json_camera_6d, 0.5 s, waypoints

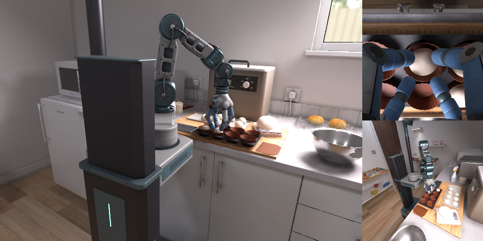R 181 25 1086, -3 95 31, -23 -31 92, 37, tips 0 -28 157, 30 0 158, 0 29 157, -28 0 157. Base. Camera 1281, 2 -95 -31
{"arm": {"position": [0.181, 0.025, 1.086], "rotation": [-0.972, 0.047, -0.228, -0.231, -0.305, 0.924], "gripper": 0.037, "thumb": [0.000, -0.028, 0.157], "index": [0.030, 0.000, 0.158], "middle": [0.000, 0.029, 0.157], "ring": [-0.028, 0.000, 0.157]}, "base": [0.000, 0.000, 0.000]}

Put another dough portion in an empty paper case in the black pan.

{"arm": {"position": [0.199, -0.037, 1.253], "rotation": [-0.972, 0.049, -0.228, -0.232, -0.305, 0.924], "gripper": 0.068, "thumb": [0.000, -0.044, 0.157], "index": [0.043, 0.000, 0.158], "middle": [0.000, 0.044, 0.157], "ring": [-0.043, 0.000, 0.158]}, "base": [0.000, 0.000, 0.000]}
